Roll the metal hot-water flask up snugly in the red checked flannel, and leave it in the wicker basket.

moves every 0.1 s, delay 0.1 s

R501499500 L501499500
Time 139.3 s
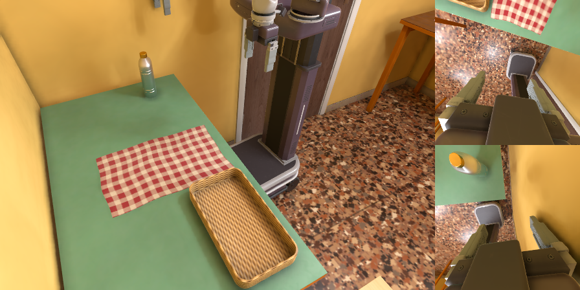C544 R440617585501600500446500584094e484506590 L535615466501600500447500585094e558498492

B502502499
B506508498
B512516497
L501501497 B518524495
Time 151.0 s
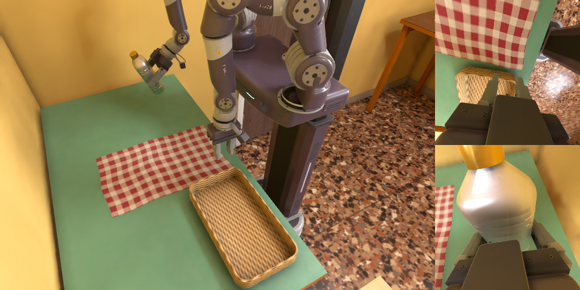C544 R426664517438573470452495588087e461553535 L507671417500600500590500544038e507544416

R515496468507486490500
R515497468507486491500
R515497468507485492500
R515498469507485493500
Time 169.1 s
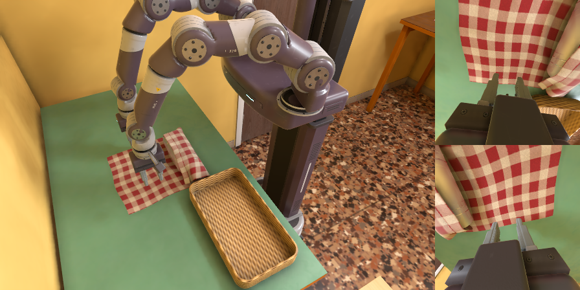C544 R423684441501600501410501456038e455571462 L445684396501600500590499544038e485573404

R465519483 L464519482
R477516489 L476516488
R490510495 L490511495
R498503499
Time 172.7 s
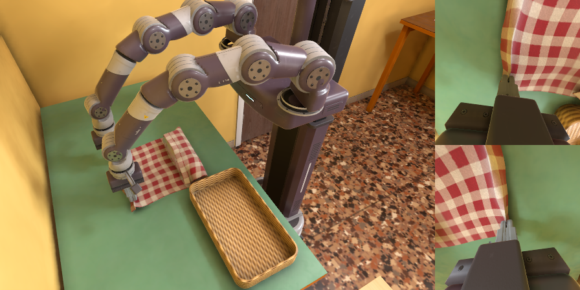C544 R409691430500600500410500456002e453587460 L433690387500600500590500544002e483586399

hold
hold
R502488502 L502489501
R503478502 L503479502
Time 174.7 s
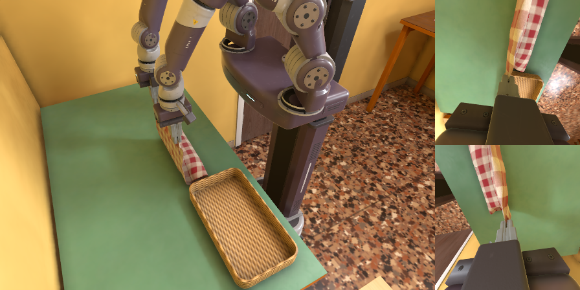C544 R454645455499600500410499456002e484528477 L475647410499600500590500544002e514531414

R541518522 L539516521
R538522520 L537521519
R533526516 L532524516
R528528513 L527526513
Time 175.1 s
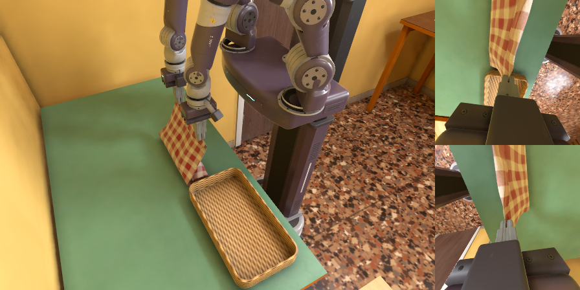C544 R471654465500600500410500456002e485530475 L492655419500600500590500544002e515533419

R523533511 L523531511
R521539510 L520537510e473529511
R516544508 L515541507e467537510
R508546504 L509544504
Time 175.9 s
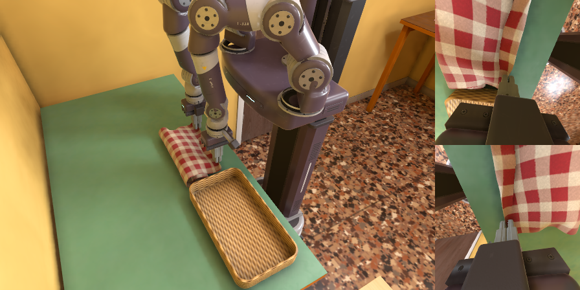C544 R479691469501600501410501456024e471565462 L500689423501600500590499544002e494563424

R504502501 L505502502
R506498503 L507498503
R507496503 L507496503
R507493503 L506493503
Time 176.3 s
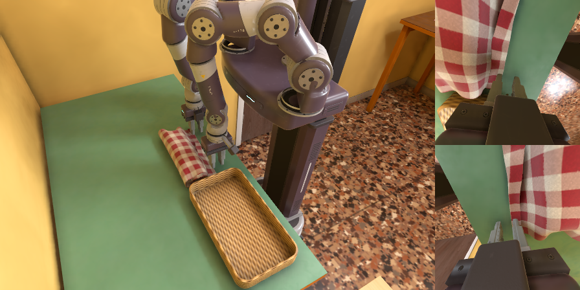C544 R481692470500600501410500456024e472566461 L502690424500600500590500544024e495564425

R502481508 L503481502
R494465514 L498464501500500500516
R490460518 L489464504
R488465522 L478476509500501499534
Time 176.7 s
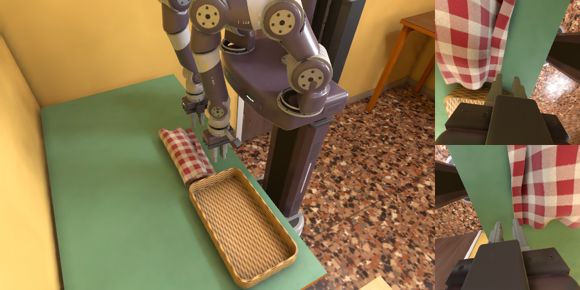C544 R480681474500600500410500456024e472552470 L501680425500600500590500544038e500551425

R486472524 L469488512
R484478524 L463494515500500500518
R484480524 L462496516
R485480525 L463496516501500500518
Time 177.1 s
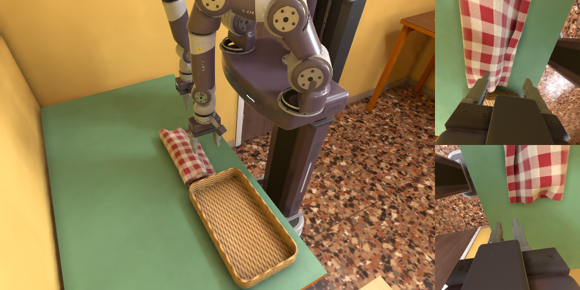C544 R473669484500600500410500456024e472541486 L487675431500600500590500543076e499549429

R490486519 L464496516
R497494508 L464496515
Re522502506 L473497510
Re522503504 L489498504500500501500
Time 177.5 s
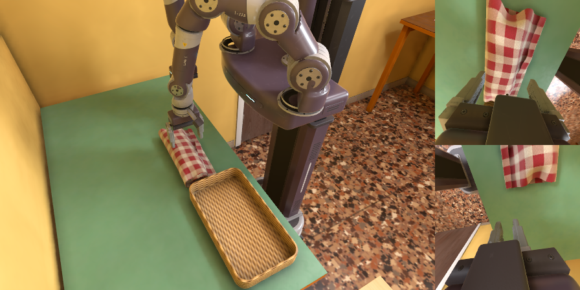C544 R469665491500600500410500456024e473538491 L471674437501600500590499543094e496552432

Re522502505
Re523502506
Re523502506
Re523502506
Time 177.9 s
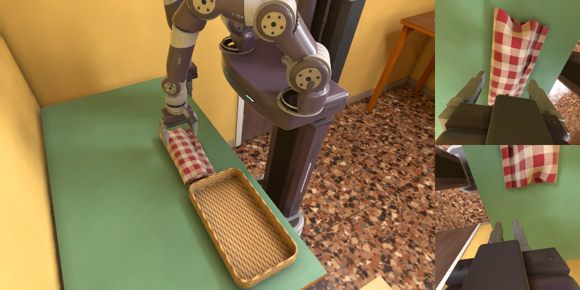C544 R469665490500600500410500456024e473538491 L469673438500600500590500543094e496552432

Re523502506
Re523502506
Re523502506
Re523502506
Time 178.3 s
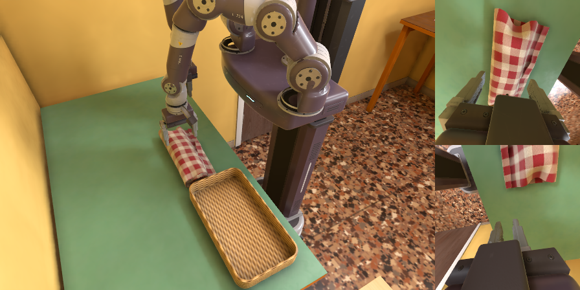C544 R469665490500600500410500456024e473538491 L469673438500600500590500543094e496552432

R502499499 L502500499
Re523502505
Re523502506
Re523502506 L501499499
Re523502506
Re523502506
Re523502506
Re523502506
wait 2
L502508500
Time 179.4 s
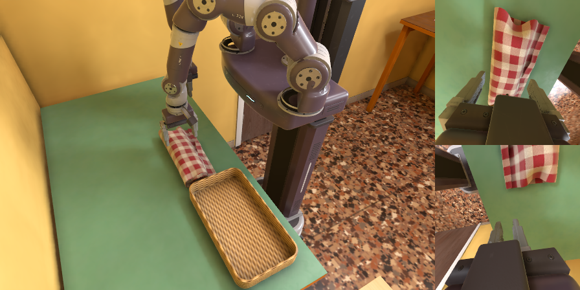C544 R469665490500600500410500456024e473538491 L469674438500600500590500543094e496552432

L502516500500499500500
L501516500
L500512500
L501510500
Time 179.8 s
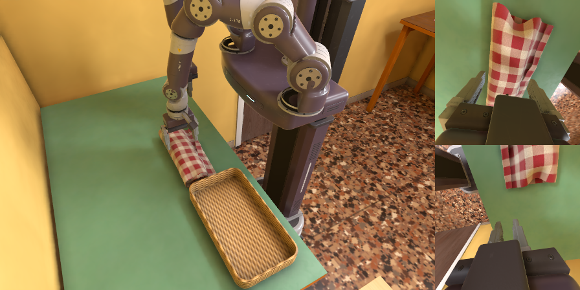C544 R469665490500600500410500456024e473538491 L469680438501600500590499544094e493558432

L501510500
L502511499
L501510499
L501510500
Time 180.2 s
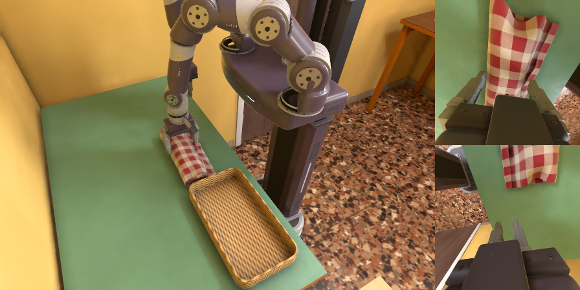C544 R469665490500600500410500456024e473538491 L469685438501600500590499544094e491562433

L501510500
L502511499
L502510500
L502510500
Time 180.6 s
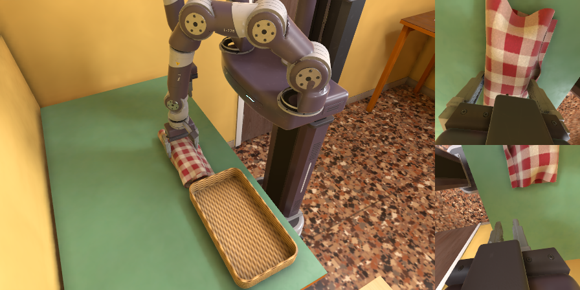C544 R469665490500600500410500456024e473538491 L469690438500600500590500544094e490567433

L502510500
L502506500
hold
hold
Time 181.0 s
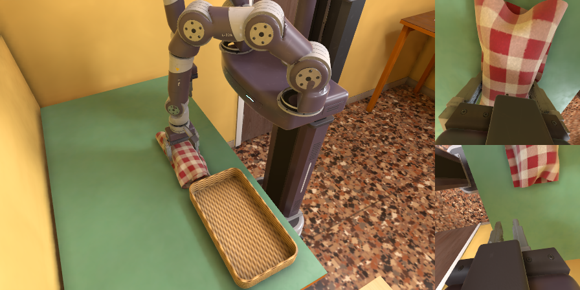C544 R469665490500600500410500456024e473538491 L469693438500600500590500544094e489569433

L501499500500500500490
L501500500500500500490
L502500500500500500490
L502500499500500500490
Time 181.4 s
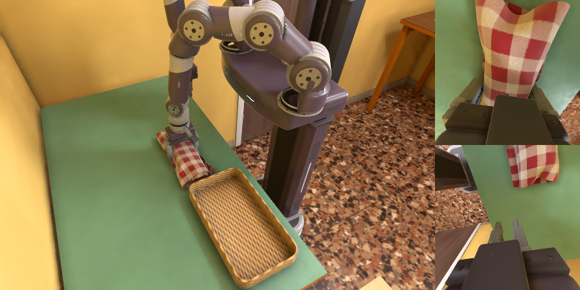C544 R469665490500600500410500456024e473538491 L469693438500600500590500544087e489569433

L502501500500500500490
L502498500
L501494499
L501488499
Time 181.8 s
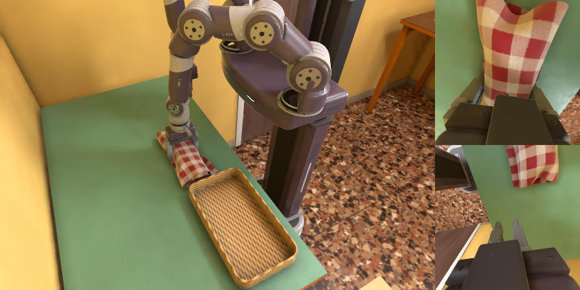C544 R469665490500600500410500456024e473538491 L470692438500600500590500544086e490568433

L500482500
L500485500
L501490500
hold
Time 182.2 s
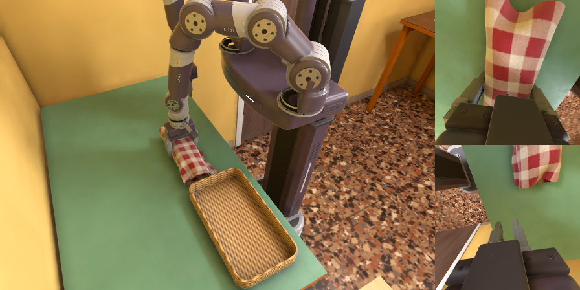C544 R469665490500600500410500456024e473537491 L470688438500600500590500544086e491564433

hold
hold
hold
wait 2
L502479498
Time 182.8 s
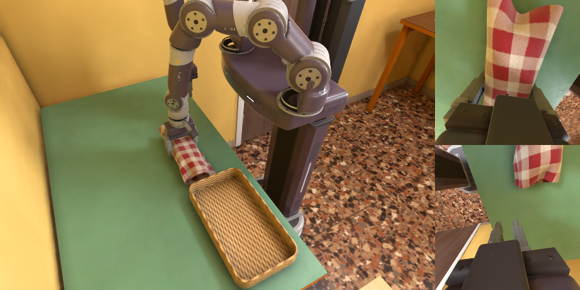C544 R469665490500600500410500456024e473537491 L469687438500600500590500544086e491564433

L504461495
L506456492
L509461487
L514472477500500501500
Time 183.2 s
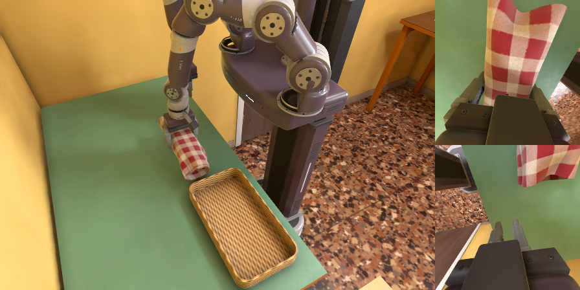C544 R469665490500600500410500456024e473538491 L471673435500600500590500544086e498549429

L519485468500500502500
L525494460499500503500
L527499455499499503500
L528500454499499503500
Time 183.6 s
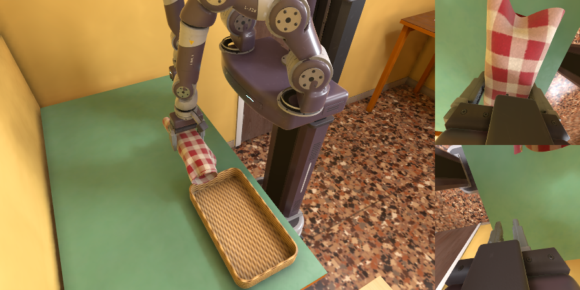C544 R469665490500600500410500456024e473538491 L480668420495600501590504544086e503543417

L529500453498500503500
Re501500499 L529500452497500503500e505498462
R501499500 L530500451497500502500
L529500450496499502500
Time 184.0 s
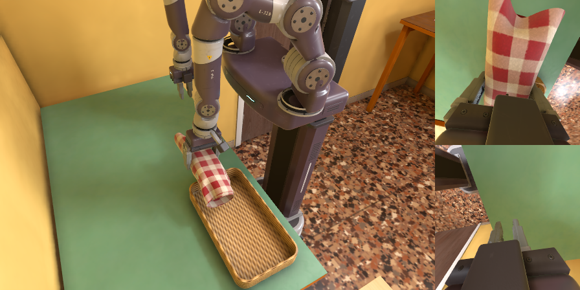C544 R469665490500600500410500456024e473537491 L492669400489599498589511544086e507542401

L529500451495499501500
L530499452494499500500
L530499453493499500500
L530499453493498500500
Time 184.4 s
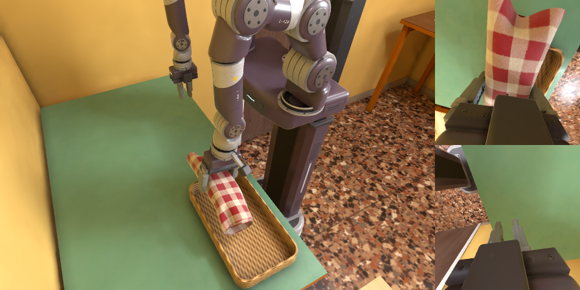C544 R469665490500600500410500456024e473537491 L504670379486599493588516544086e516543384

L528499456494498499500
L518498473
L506497491
hold
